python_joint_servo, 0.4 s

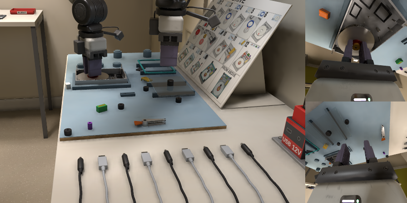R joints -10 25 -54 109 6 -83 57, 175 -108 136, 0 0 -100, 0 -100 0, 41. L joints -48 -7 -22 88 -30 -47 67, -41 46 46, 0 0 -100, 57 -82 0, 21. Torso joints 671. Base. Camera 144 -859 347, 0 92 -40, 100 2 3
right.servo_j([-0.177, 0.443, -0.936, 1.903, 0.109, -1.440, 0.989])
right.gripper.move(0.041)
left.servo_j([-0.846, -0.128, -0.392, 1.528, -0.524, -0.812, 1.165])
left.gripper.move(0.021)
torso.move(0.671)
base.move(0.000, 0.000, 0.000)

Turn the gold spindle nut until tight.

right.servo_j([-0.177, 0.442, -0.936, 1.899, 0.109, -1.437, 0.989])
left.servo_j([-0.733, 0.061, -0.648, 1.524, -0.473, -0.934, 0.728])
left.gripper.move(0.000)
torso.move(0.672)
